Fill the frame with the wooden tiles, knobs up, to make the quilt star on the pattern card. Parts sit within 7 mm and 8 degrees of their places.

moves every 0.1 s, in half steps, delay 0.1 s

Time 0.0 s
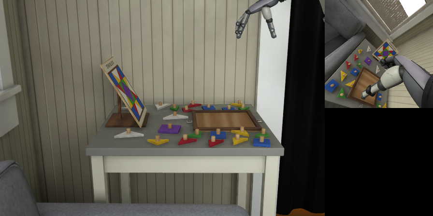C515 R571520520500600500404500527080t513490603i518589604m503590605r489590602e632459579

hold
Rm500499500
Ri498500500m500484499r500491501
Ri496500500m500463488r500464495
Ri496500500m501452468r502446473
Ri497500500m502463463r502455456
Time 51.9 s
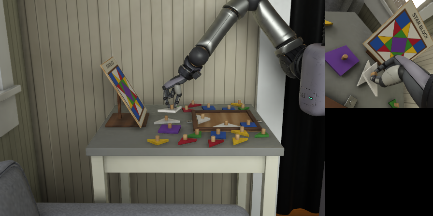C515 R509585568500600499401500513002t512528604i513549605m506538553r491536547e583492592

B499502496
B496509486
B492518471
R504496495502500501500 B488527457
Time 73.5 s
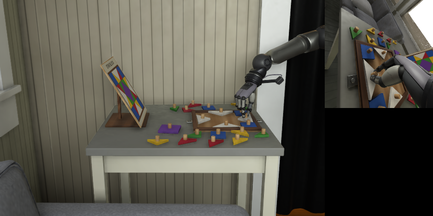C515 R576594567500600500421499439002t514528604i514548606m505538553r491536547e660529607

R501498498t500498500i500501500
R501494498t500498500i500503500
R501482498t500497500i500504500
R500470496t500492500i499511499m500500502r500499502
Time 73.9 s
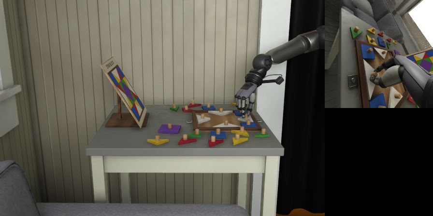C515 R576594567500600500421499439006t513525604i514550607m505538553r491536547e660529607

R495466483500508500500m500499504r500499504
R489466466500520500500t499496500i499506499r500500505
R480472439501530498500t499500500m500498504r500499505e459428472
R471478417501534498500t500501500m500498504r500499504
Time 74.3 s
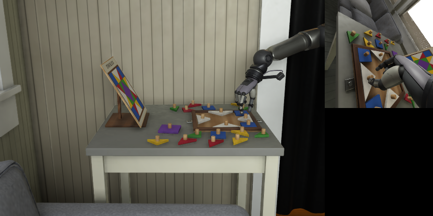C515 R576589565500600499418499442017t513519604i513559606m505537556r491535550e660526606

R467488398500536500500m500499503r500499503
R465494387500536500500r500500502e397386409
R465498381497536501500m500501501e395414410
R466500379497536501500m500501501r500500501e394450418
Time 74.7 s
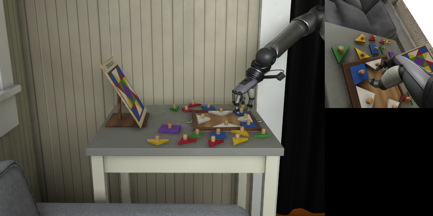C515 R570587551500600501408500460015t513520604i513559606m505535560r491534554e647508596

R464500378497538501500m500501501
R463500380497538501500m500501502
R464500389497538501500
R468504401497538501500
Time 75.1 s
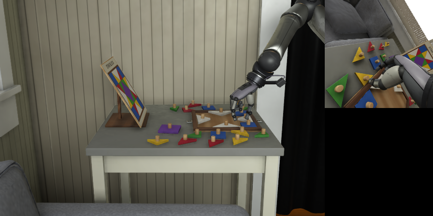C515 R564587531500600501402500479015t513520604i513560606m505536561r491534555e629501582

R477514423497534501500
R486522446499530502500
R492524469
R497520486500510500500
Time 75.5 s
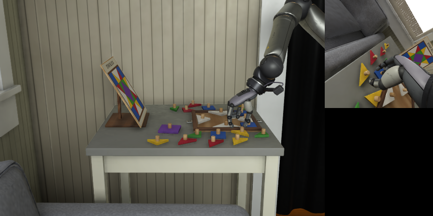C515 R560589517500600500400500501016t513520604i513559606m505536562r491534555e616501568

R500514496
hold
hold
hold
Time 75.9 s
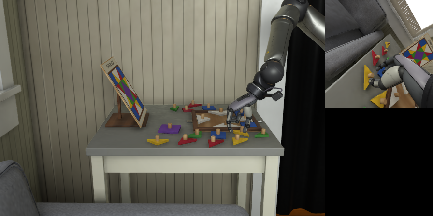C515 R559592516500600500400500503016t513520604i513559606m505536562r491534555e614502567

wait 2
R498512499t500503500i500495500
R496524499t500504500i500494500
R496528499t500504500i500494500
R498520499t500504500i501494500
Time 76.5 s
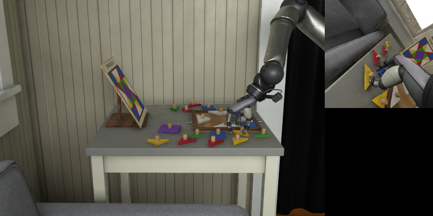C515 R559593516500600500400500503012t513522604i513556606m505536562r491534555e613503567

Rt500503500i501494500
Rt500503500i501494500
Rt499503500i500494500
Rt499504500i500494499
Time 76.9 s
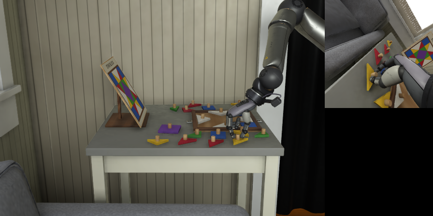C515 R559596516500600500400500503005t513525604i514549606m505536562r491534555e612504566

Rt500502499i500496498
R500496500t501507498i501492497m500500498r500500498
R500484500t502509497i502491496m500500497
R500468500r500500497
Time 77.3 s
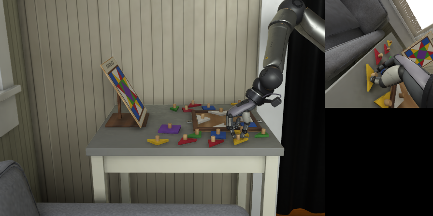C515 R559596516500600500400500503004t512525604i513547605m505537562r491534555e612504566

R504456508t501509498m500500497
R505452521m500500497r500500498
R510456547500498500500r500500498
R516464572500496500500
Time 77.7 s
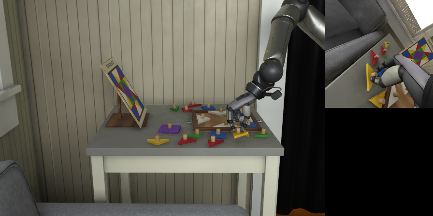C515 R559590517500600500400500503003t513526604i514547605m505537558r491534552e616501568

R522474596i501492498m500500497r500500498
R525484610500496500500e583510588
R527492617r500501498
R526496619500496500500i501491497m500500498r500501498
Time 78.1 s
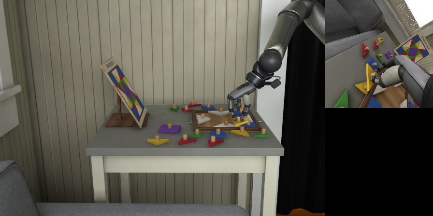C515 R562585531500600500400500501003t513527604i514547606m505537555r491534550e627499579

R526498619
R526498619500496500500
R528500619m500501499r500501499
R527500617502496501500e594546552
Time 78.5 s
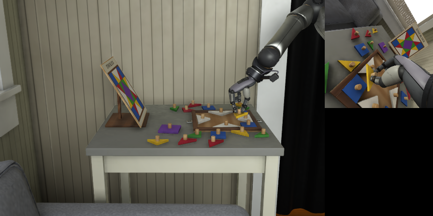C515 R566585551500600499400500499003t513527604i514547606m505537553r491535548e642504592

R524502607e584548544
R521506593503496499500
R515514568501496498500
R510522542
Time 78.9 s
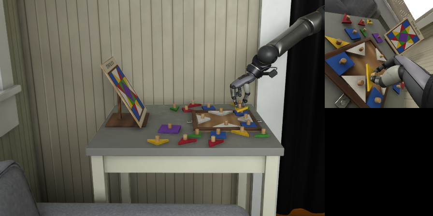C515 R571585570499600499400499498003t513527604i514547606m505538553r491536547e657511600

R505528521
R502530507
R500522500
R501512498
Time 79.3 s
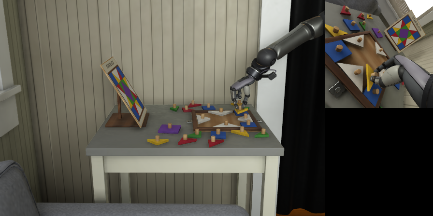C515 R572589576500600499400500496003t513527604i514547606m505538553r491536547e659515602

hold
Rt502508498
hold
hold
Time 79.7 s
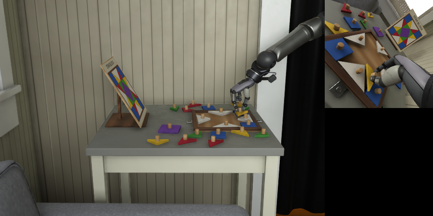C515 R572591576500600500400500496003t513527604i514547606m505538553r491536547e659515602

R496500499500504500500
R496504500500506500500
R496510500502506501500
R498514499
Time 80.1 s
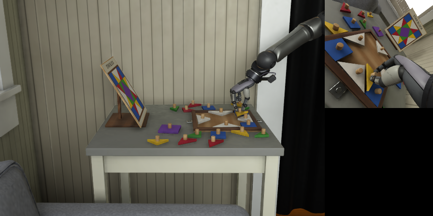C515 R572591576500600499400500498003t514526604i514547606m505538553r491536547e658515602

R504516500500502500500
R508516501
R508510501
hold
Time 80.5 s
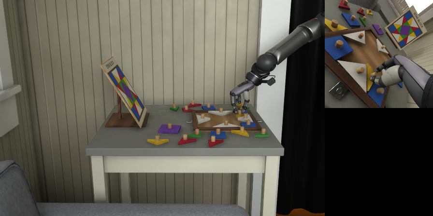C515 R572594576500600500400500500003t514526604i514547606m505538553r491536547e657516602

hold
hold
Rt501506498i501494498
R500498500t500502499i500498499
R500496500t500499500i500501500
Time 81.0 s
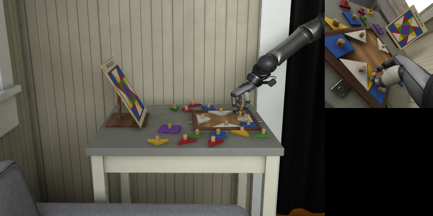C515 R573594576500600500400500500003t514526604i514547606m505538553r491536547e658517602

R500494500t500498500i500502500
R501482498t500497500i500503500
R498470499500502500500t500496500i499504500
R487466506500514500500t500493500i499510500m500499504r500499504
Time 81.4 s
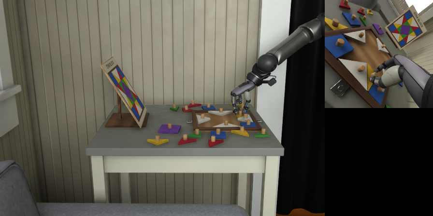C515 R573593576500600500400500500007t513524604i514549606m505538553r491536547e658516602

R468466518500526500500t500496500m500499503
R443472532500538500500t499498500m500499506r500499504
R419478545500544500500m500500504r500499504e429476478
R401486553502548501500m500500505r500499504e410480473
